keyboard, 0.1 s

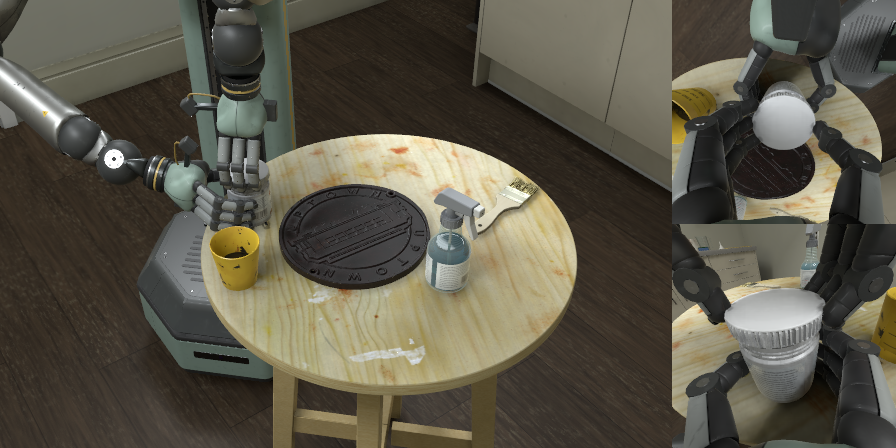R -161 862 1085, 96 21 -20, -21 1 -98, 59, tips 0 -41 144, 23 33 146, 0 36 147, -23 37 147. L -162 797 1088, -3 100 1, 14 0 99, 66, tips 0 42 145, 23 -36 147, 0 -42 147, -23 -34 146. Camera 1655, -1 65 76, 100 2 0

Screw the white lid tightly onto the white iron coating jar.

R> x14 L> f1 x14
